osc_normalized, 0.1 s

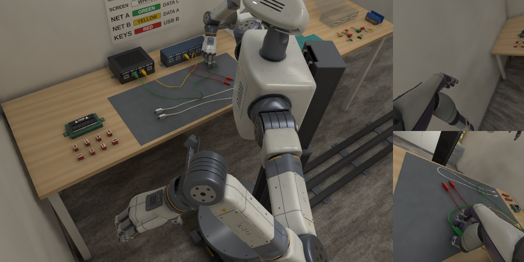R 143 -629 15, 0 0 -100, 13 99 0, 22, tips 15 28 125, 23 65 126, 6 65 125, -10 40 65, -21 39 59. L 397 483 429, 0 0 -100, -100 0 0, 96, tips 15 12 123, 21 -106 124, 4 -106 125, -13 -107 122, -28 -104 102. Base. Camera 344 806 1097, -7 -66 -75, -100 5 4

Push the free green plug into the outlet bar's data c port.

[0.005, 0.009, 0.001, 0.000, 0.000, -0.094, 0.55, 0.000, 0.000, 0.000, 0.000, 0.000, 0.000, 0.000, 0.000, 0.000, 0.000, 0.000, 0.000, 0.000, 0.000, 0.000, 0.000, 0.000, 0.000, 0.000, 0.000, 0.000, -1.00, 0.000, 0.000, 0.000, 0.000, 0.000, 0.000, 0.000, 0.000, 0.000, 0.000, 0.000, 0.000, 0.000, 0.000, 0.000, 0.000, 0.000, 0.000]
